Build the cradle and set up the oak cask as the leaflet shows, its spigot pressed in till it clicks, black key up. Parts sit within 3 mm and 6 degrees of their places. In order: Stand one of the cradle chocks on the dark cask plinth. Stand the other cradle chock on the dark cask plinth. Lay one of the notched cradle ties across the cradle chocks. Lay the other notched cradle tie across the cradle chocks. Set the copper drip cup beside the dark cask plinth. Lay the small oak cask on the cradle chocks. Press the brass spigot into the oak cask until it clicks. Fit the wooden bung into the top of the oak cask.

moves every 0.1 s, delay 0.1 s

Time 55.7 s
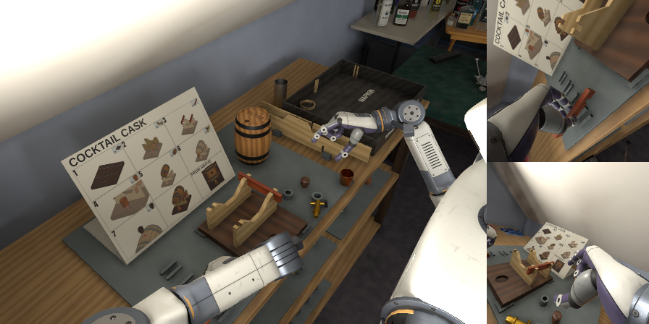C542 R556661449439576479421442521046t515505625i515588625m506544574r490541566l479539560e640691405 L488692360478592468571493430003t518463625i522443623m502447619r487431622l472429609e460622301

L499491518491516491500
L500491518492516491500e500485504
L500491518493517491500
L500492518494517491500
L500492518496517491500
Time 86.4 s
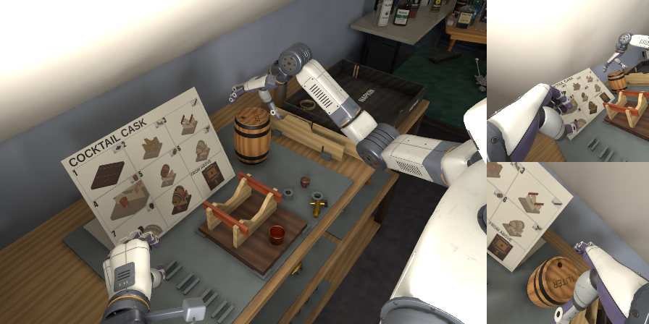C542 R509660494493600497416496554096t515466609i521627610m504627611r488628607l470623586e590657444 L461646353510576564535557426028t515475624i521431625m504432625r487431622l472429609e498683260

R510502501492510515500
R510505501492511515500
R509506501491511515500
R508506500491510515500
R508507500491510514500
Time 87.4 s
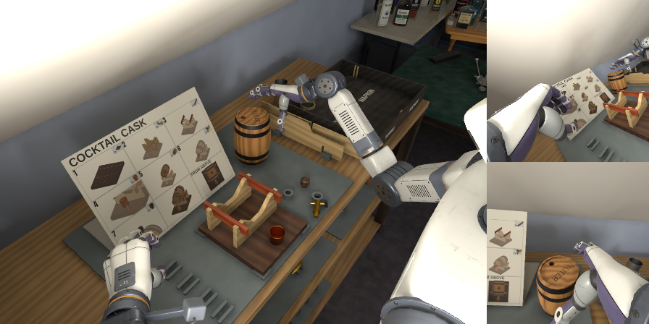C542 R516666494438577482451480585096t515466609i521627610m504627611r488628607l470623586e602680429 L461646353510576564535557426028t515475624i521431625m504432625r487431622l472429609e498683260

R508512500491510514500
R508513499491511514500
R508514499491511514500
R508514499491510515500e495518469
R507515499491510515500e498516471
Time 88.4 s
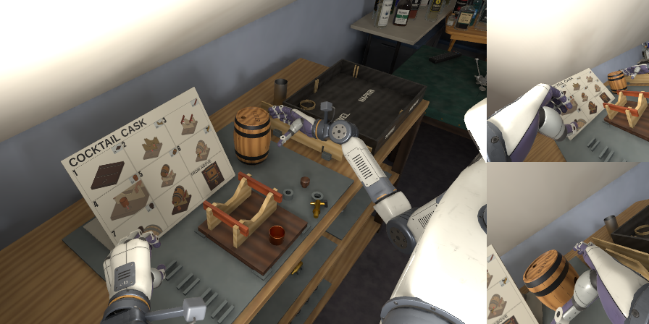C542 R523679493405530495493494600096t515466609i521627610m504627611r488628607l470623586e610696404 L461646353510576564535557426028t515475624i521431625m504432625r487431622l472429609e498683260

R504513499494507511500e509505487
R503510500496505508500e506503490
R502506500498503504500e503502494
hold
hold
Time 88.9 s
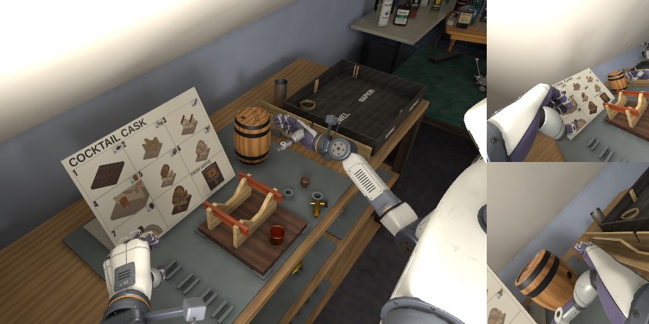C542 R524683493402518502502500600096t515466609i521627610m504627611r488628607l470623586e612697399 L461646353510576564535557426028t515475624i521431625m504432625r487431622l472429609e498683260

hold
R500500500
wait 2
R489502500e498499504
R478504500500500501500e495497508
R471505501e493495512
R471505501e489495511
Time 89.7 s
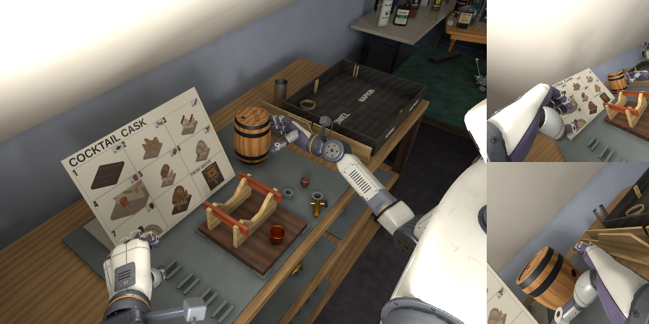C542 R517684493401517501501500600096t515466609i521627610m504627611r488628607l470623586e611696403 L461646353510576564535557426028t515475624i521431625m504432625r487431622l472429609e498683260

R475504500e489496509
R481503500e493496508
R490502500e498498505
Re499499502
hold
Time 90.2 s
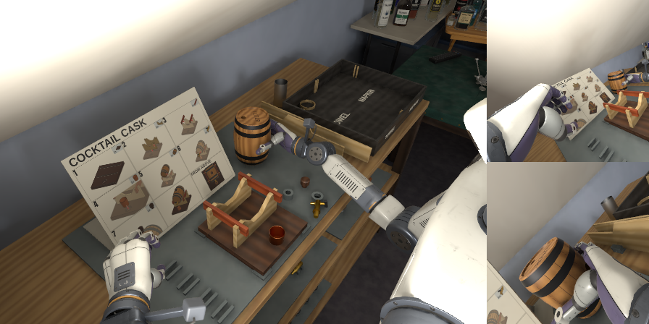C542 R509686494401517501501500600096t515466609i521627610m504627611r488628607l470623586e608695406 L461646353510576564535557426028t515475624i521431625m504432625r487431622l472429609e498683260

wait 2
Rt500505505i500494505m500495504r500495504l501497504
hold
Rt500505504i500493505m500495504r500495504l501497504
Ri500493505m500495504r500495504l501496504
Rt500502501i500494504m500495504r500495504l501495504
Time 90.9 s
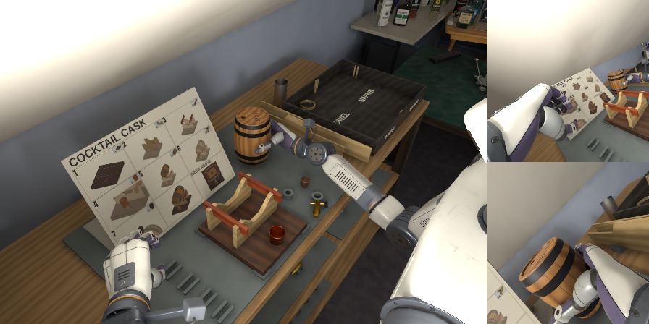C542 R509686494401517501501500600096t515471613i521620615m504622615r488622612l471619590e608695406 L461646353510576564535557426028t515475624i521431625m504432625r487431622l472429609e498683260

Ri500494504m500495504r500495504l500495505
Rt500496497i500499500m500495504r500494504l500495504
Rm500495503r500494504l500495504
Rm500494503r500494503l500496503
Rt500505503i500496502m500498500r500496502l500497502
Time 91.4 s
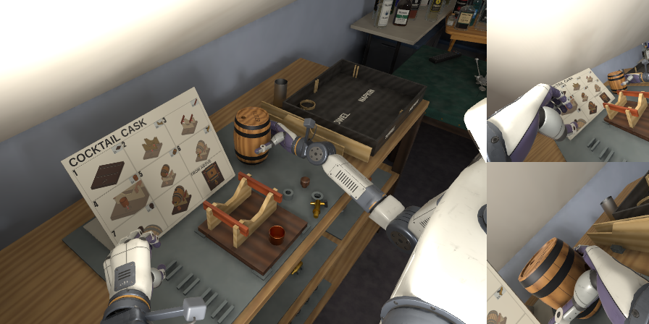C542 R509686494401517502502500600096t515469611i521617617m504616621r488614618l472610599e608695406 L461646353510576564535557426028t515475624i521431625m504432625r487431622l472429609e498683260

Rt500515508i499491504m500495500
Rt501525511i499485506m500492501r500495501
Rt502531510i499481506m500489502r500494502
Rt502525507
Rt501529505i499480506m500488503r500497501l499499500
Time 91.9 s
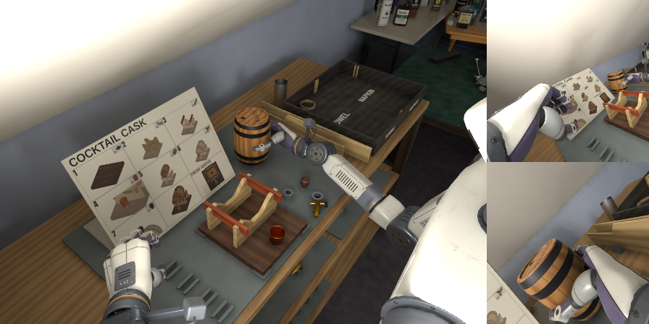C542 R509686494401517502502500600096t515483620i521612620m504612621r488610619l473605602e608695406 L461646353510576564535557426028t515475624i521431625m504432625r487431622l472429609e498683260

Rt501531505i499478507m500487504r500496501l499499501
Rt500532504i499477507m500486504l499499501
hold
hold
hold
R498491499
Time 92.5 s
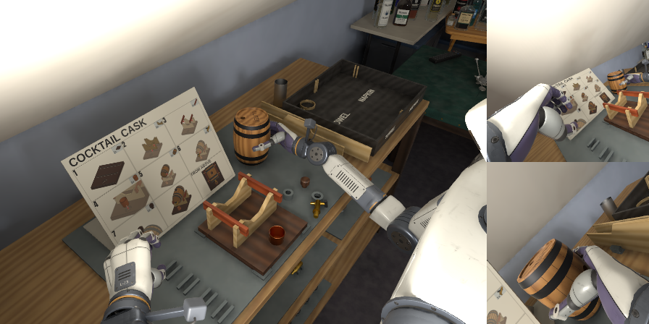C542 R510686494401517502502500600096t515484621i521613620m503612622r487610620l472603603e608695406 L461646353510576564535557426028t515475624i521431625m504432625r487431622l472429609e498683260

R498482499500499499500
R498473495504496499500
R499470490509492499500t502529504i500475507m502484503r502494502
R500473485512489498500l500498501
R500477483514487497500
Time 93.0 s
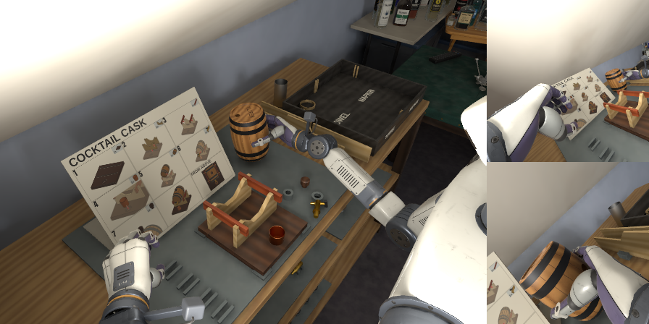C542 R508677491402520496494492600096t513485622i521612621m502613623r487611619l472603603e612693411 L460647353510576564535557426028t515475624i521431625m504432625r487431622l472429609e498683260

R499481482514486497500
R498482481514486497500t504530504i499478506m502486502r501494502l500502499e535476535
R499484481514486497500e533472536
R499484481515486497500e529469535
R499485482515487498500e523468532
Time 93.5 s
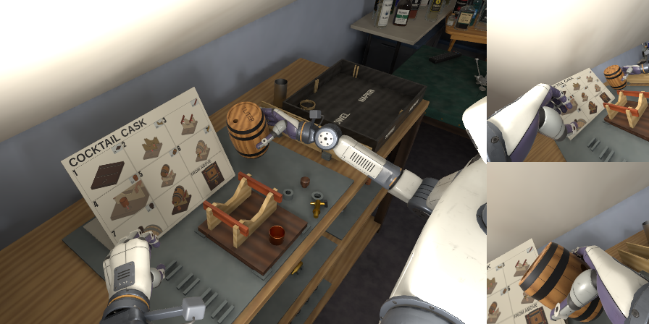C542 R507669480407530478469470590096t514484621i521611622m503611623r487610620l472604603e628681428 L461647353510576564535557426028t515475624i521431625m504432625r487431622l472429609e498683260

R499486482514487498500t504530504m502487502r501494502l500498501e516472526
R499487482514486497500e507482516
R498487481515486497500l500499500e499492508
R498487481515486497500r501493502l500502499
R498489481514486497500
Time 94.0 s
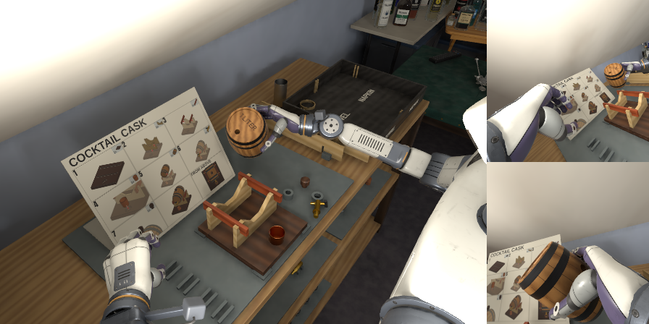C542 R506664470416543466447451569096t516484621i521611622m503611623r487609620l472602603e632672436 L461647353510576564535557426028t515475624i521431625m504432625r487431622l472429609e498683260

R498489481514486497500
R498490481514487497500t500530504l500499500
R498490480514487497500
R498491480514486497500
R498492480514486497500i498478505r502493502l500503498
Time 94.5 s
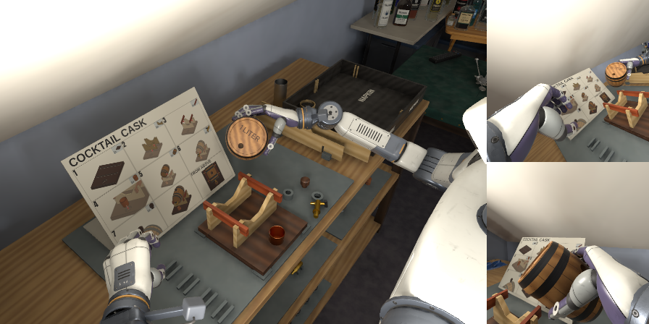C542 R505660460429558460430441540096t516484621i521611622m503611623r487609620l472603603e627670439 L461647353510576564535557426028t515475624i521431625m504432625r487431622l472429609e498683260

R498493480514487497500
R497494480514487497500t499530503i499478505l500502499
R498494480514487497500
R498495480514486496500t498530503
R498495480514486496500
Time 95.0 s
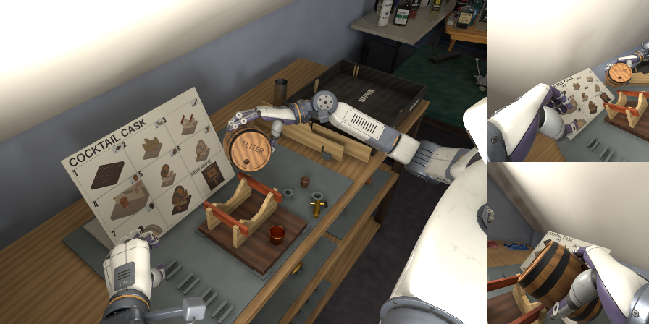C542 R504659450442572461420440507096t516484622i521611621m503611623r487609621l472606601e622666442 L461647353510576564535557426028t515475624i521431625m504432625r487431622l472429609e498683260

R497496480514486497500
R497497479514486497500t497529503r502492502
R498498479515487497500
R498498479514487497500
R498499479514487497500
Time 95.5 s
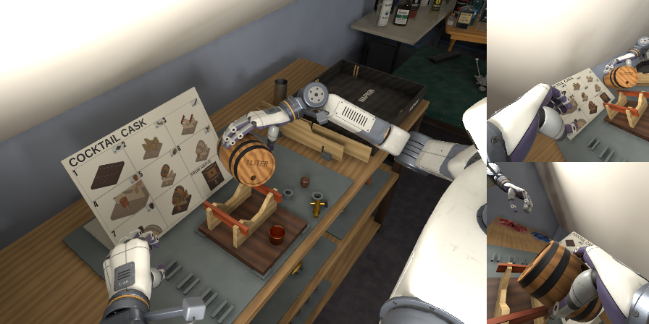C542 R503659440457585469419448472096t516484622i521611621m504611623r488609621l472606601e614662446 L461647353510576564535557426028t515475624i521431625m504432625r487431622l472429609e498683260

R498499480514487497500t496529503
R498500479514486497500
R498501479514486497500
R498503478514487497500
R498504479514487497500t495529503m501488501r501491502
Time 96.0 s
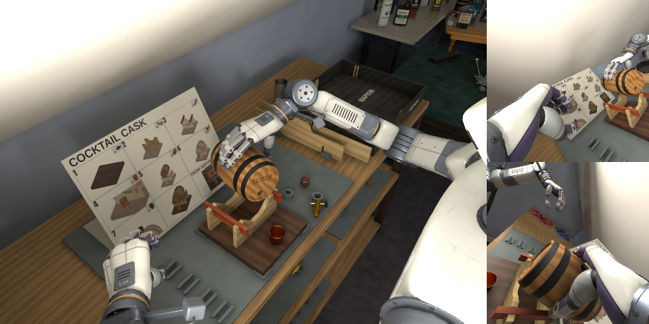C542 R502661430468593483427465442096t516484622i521611621m504611623r488609621l472606601e605658448 L461647353510576564535557426028t515475624i521431625m504432625r487431622l472429609e498683260

R498506482513488497500
R499508484510490497500
R500513489507494498500
R500515494503497500500
R501510498501499500500
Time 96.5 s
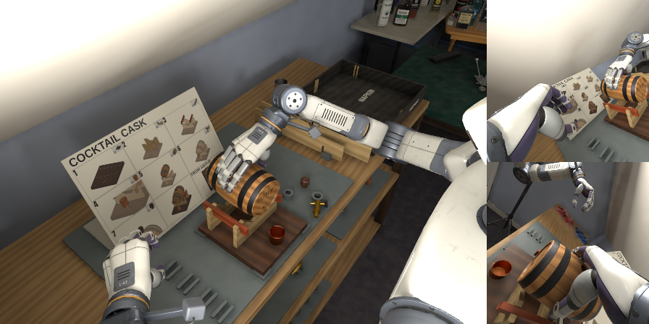C542 R501667423475597496437480425096t516485622i521611621m504611623r488609621l472606601e600657447 L460647353510576564535557426028t515475624i521431625m504432625r487431622l472429609e498683260

Rt494528503i499477506
hold
hold
hold
hold
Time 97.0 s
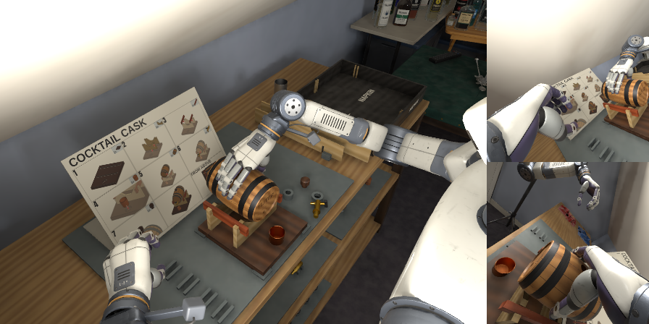C542 R501669422475597496437480425096t515484622i521611621m504611623r488609621l472606601e601658447 L461647353510576564535557426028t515475624i521431625m504432625r487431622l472429609e498683260

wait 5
R501497499499499500500
R501496499496496498500
R501496500496496498500
R501499500
R501503500499499500500t495527503r501490503
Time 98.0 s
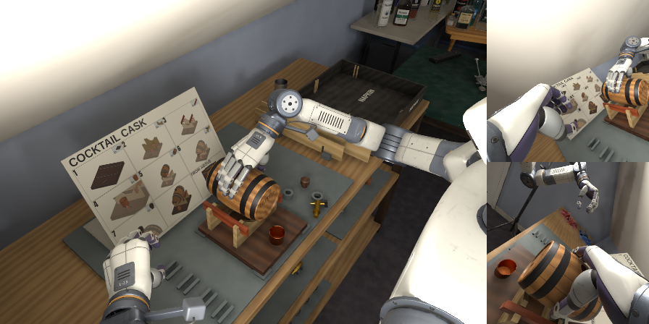C542 R501669422478597491440478423096t515484621i521611621m504611623r488609621l472606601e599657447 L460647353510576564535557426028t515475624i521431625m504432625r487431622l472429609e498683260

R501504499
R500503500500500500500
R500503500r501488503
R501503499
R501502499
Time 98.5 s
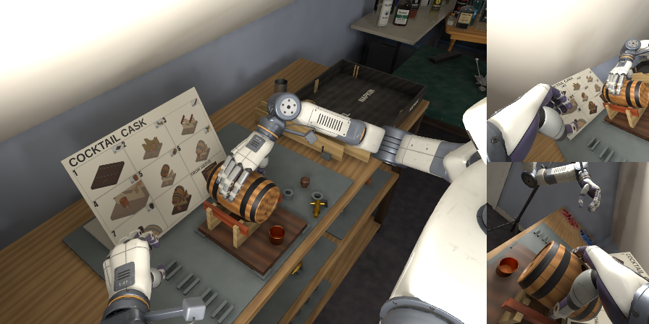C542 R501672422478597490440478423096t515484621i521611621m504611623r488608621l472606601e600659446 L460647353510576564535557426028t515475624i521431625m504432625r487431622l472429609e498683260

R501501500
hold
hold
R500501499t495519503i499484504m500492501r501492502
Rt499505502i500495502m500498501r500498501
Rt500499499i500501499m500501499r500501499l500501499
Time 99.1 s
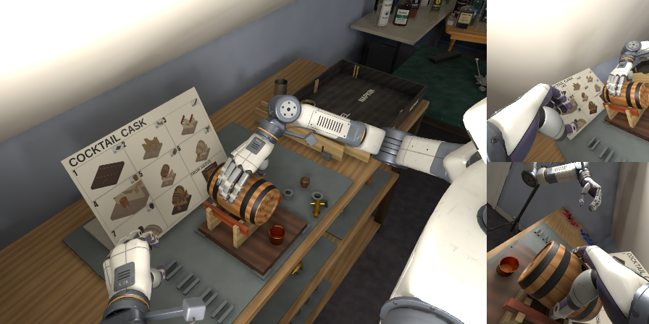C542 R501673422477597490440478423096t515483621i521611621m504611623r488609621l472606601e600659446 L461646353510576564535557426028t515475624i521431625m504432625r487431622l472429609e498683260

Rt500497498i500504498m500504498r500504498l500504498
Rt500496497i500506496m500506496r500507496l500506496
Rt500488493i500513491m500511492r500515489l499512490
Rt500489493i500509493r500512491
Rt501493495i500505496
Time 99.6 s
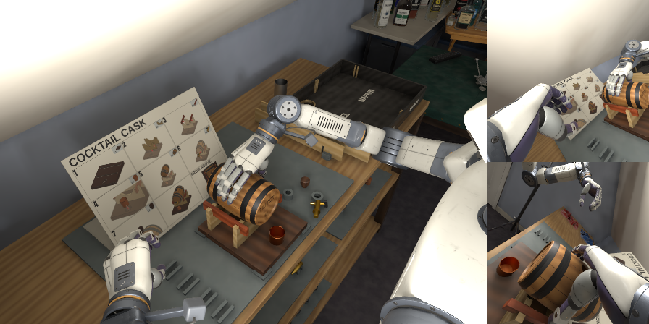C542 R501673422478597490440478423096t515472615i521623613m504622616r488622612l471617592e600659446 L461647353510576564535557426028t515475624i521431625m504432625r487431622l472429609e498683260

Rt499498498r500502499
Rt500500499l500501499
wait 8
R501498501
R502491501
R504482502
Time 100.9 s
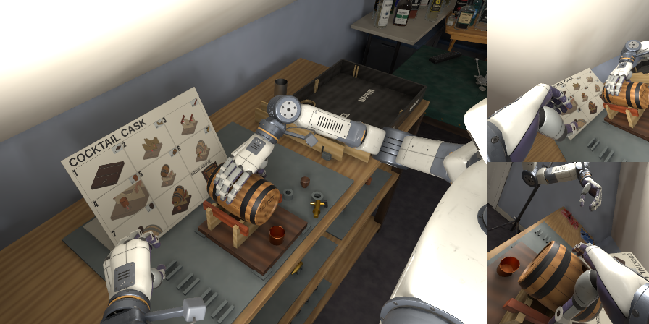C542 R502672422478597490440478423096t515470612i521623613m504624614r488624611l471619590e600659446 L461646353510576564535557426028t515475624i521431625m504432625r487431622l472429609e498683260

R506472503
R508467504e500483509
R508466504
R507471503
R504483502
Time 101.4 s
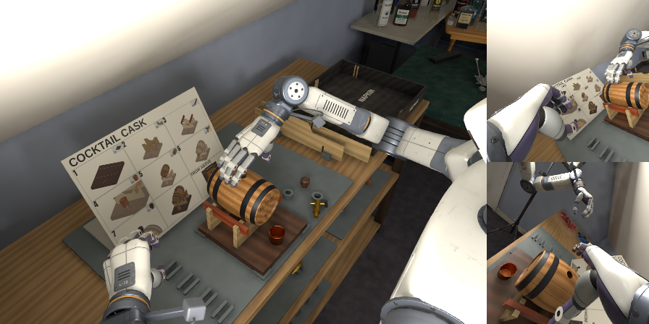C542 R505657424477597490440478423096t515470612i521623613m504624614r488624611l471619590e600652450 L461646353510576564535557426028t515475624i521431625m504432625r487431622l472429609e498683260

hold
hold
hold
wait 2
R499501500
hold
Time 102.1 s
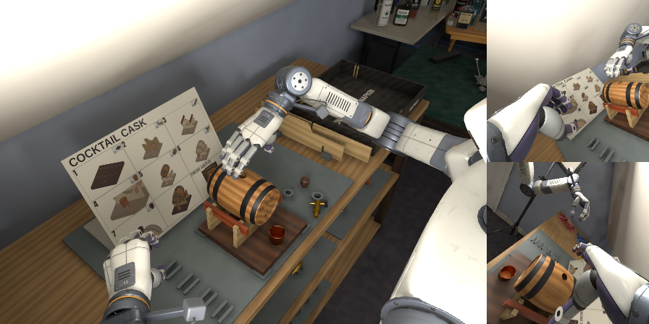C542 R505655424478597490440478423096t515470612i521623613m504624614r488624611l471619590e600651450 L461646353510576564535557426028t515475624i521431625m504432625r487431622l472429609e498683260

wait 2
Rt500501501
Rt500502503i499497503m500490503r500497501
Rt503507506i496491507m500458502r499478505l500491507
Rt500512508i494486509m501431482r500433493l504456516
Rt501514508i495485508m502436461r502424467l507426496
Rt501511505r503446451l507434467
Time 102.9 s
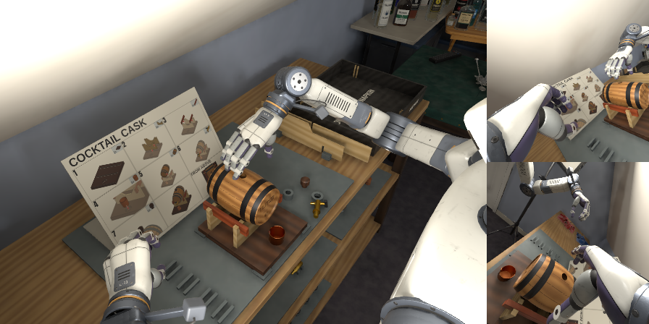C542 R505655424478597490440478423095t516479620i517613621m505566608r487575613l473591604e599651450 L461646353510576564535557426028t515475624i521431625m504432625r487431622l472429609e498683260

Rt499506502r502481464l503465456
Rm501498493r501497487l502492475
Rm500499495r500500498l501499490
R501500501500501499500t499512502i500494502m500499496r500500497l501500496
R507499502499505498500t500517502i500489502
